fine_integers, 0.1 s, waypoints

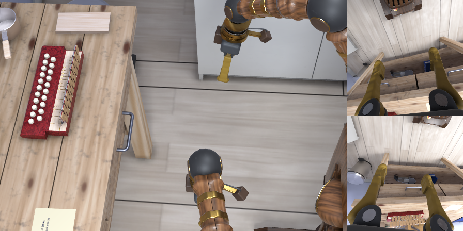R 403 -402 234, 13 12 -98, 13 98 14, 80. L 430 -25 211, 0 0 -100, 0 100 0, 100. Camera 370 451 1537, 11 -46 -88, -99 -10 -7
40320,-40202,23389,2073,30037,1987,7972,42973,-2466,21062,3,-31403,-20,10000

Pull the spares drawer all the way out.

43008,-37917,20333,3876,28498,3627,7372,43054,-2542,21095,6,-31414,-19,10000
